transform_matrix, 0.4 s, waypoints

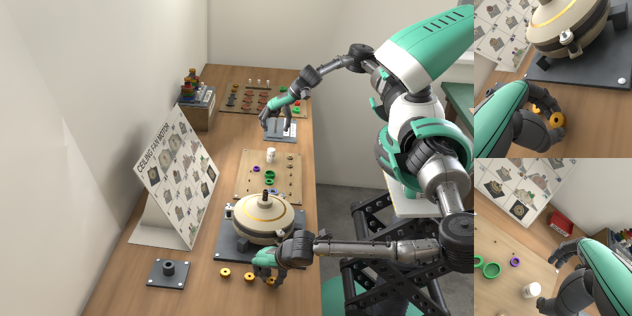R 448 -215 151, 0 1 -100, 100 1 0, 56, tips 15 11 124, 24 82 125, 7 82 126, -10 40 66, -21 39 60. L 429 392 16, -1 0 -100, -70 71 1, 18, tips 14 -30 124, 24 -65 125, 6 -62 125, -10 -43 55, -22 -42 51. Base. Camera 456 1283 926, 7 -85 -52, -99 -10 3
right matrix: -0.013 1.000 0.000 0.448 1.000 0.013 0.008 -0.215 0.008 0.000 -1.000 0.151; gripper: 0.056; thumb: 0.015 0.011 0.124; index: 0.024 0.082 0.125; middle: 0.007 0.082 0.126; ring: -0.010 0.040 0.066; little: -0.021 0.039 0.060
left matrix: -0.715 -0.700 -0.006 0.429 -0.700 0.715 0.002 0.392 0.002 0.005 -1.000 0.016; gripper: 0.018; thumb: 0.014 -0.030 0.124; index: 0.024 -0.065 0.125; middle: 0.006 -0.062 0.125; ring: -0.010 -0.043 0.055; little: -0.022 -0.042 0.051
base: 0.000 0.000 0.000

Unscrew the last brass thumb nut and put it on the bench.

right matrix: -0.004 1.000 0.000 0.448 1.000 0.004 0.008 -0.215 0.008 0.000 -1.000 0.150; ring: -0.010 0.041 0.066
left matrix: -0.714 -0.700 -0.006 0.429 -0.700 0.714 0.004 0.391 0.001 0.007 -1.000 0.008; gripper: 0.004; thumb: 0.016 -0.047 0.119; index: 0.022 -0.055 0.122; middle: 0.006 -0.055 0.122; ring: -0.010 -0.043 0.056; little: -0.021 -0.040 0.052
base: 0.000 0.001 0.000
